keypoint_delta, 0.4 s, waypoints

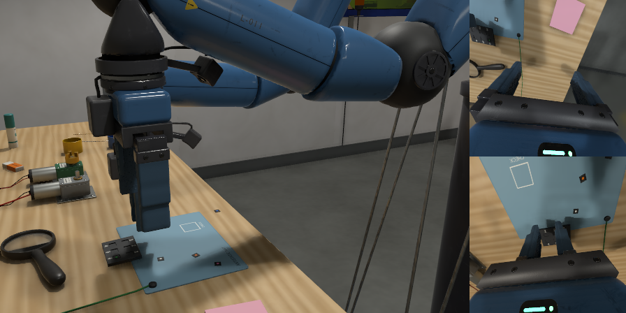R -153 331 682, 0 100 0, 39 0 -92, 29. L -101 198 457, 0 100 0, 41 0 -91, 94. Camera 380, 0 31 95, 100 1 0

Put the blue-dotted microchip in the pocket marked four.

R611501623501500501500500500 L500500500500500500500500500
